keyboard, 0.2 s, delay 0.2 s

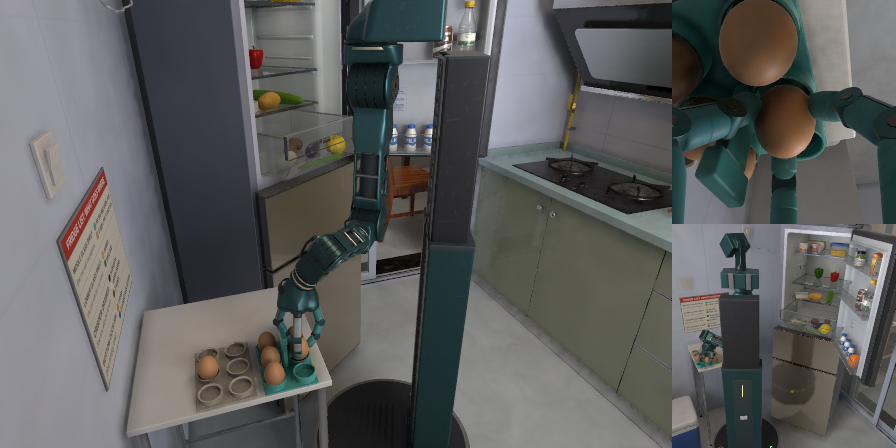R -97 660 768, -3 98 -18, 88 -6 -47, 36, tips 0 -26 152, 23 13 152, -23 13 152. Base. Camera 1529, -1 42 91, 100 2 0

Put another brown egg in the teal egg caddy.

> f1 x15 thumb 0 -4 2 index 4 2 2 middle -3 2 2
